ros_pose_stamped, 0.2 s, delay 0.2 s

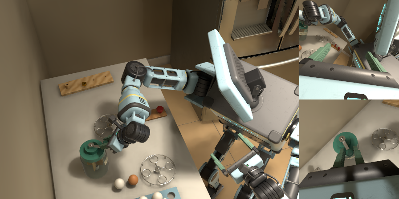R 588 -403 203, 24 -69 -68, -95 -32 -1, 27. L 409 44 368, -40 -91 -7, -86 35 36, 110. Base. Camera 1109 263 1372, -52 -42 -74, -62 79 -1
right_pose: {position: {x: 0.5883, y: -0.4028, z: 0.2033}, orientation: {x: 0.743, y: -0.539, z: 0.326, w: 0.228}}
right_gripper: {position: 0.0274}
left_pose: {position: {x: 0.4092, y: 0.0443, z: 0.3676}, orientation: {x: 0.504, y: -0.530, z: 0.262, w: 0.630}}
left_gripper: {position: 0.1100}
base: {forward: 0.0000, left: 0.0000, turn_left: 0.000}

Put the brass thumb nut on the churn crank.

right_pose: {position: {x: 0.5876, y: -0.4020, z: 0.2063}, orientation: {x: 0.743, y: -0.539, z: 0.325, w: 0.228}}
right_gripper: {position: 0.0415}
